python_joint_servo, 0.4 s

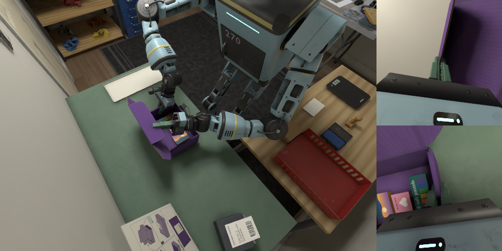R joints 107 21 -120 98 50 -62 103, 528 -108 43, 43 -6 -90, -13 -99 0, 9. L joints 56 23 -57 88 -75 -23 19, 637 39 204, 87 -46 18, 19 -3 -98, 2. Torso joints 443. Base. Camera 789 378 857, -35 -34 -87, -75 66 4
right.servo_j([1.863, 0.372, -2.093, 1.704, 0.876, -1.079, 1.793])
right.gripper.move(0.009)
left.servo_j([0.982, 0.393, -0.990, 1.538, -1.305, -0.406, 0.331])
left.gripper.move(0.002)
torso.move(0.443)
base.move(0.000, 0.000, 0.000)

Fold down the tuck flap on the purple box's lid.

right.servo_j([1.863, 0.370, -2.096, 1.703, 0.882, -1.083, 1.790])
right.gripper.move(0.000)
left.servo_j([1.062, 0.571, -1.128, 1.888, -0.604, -0.641, -0.152])
left.gripper.move(0.000)
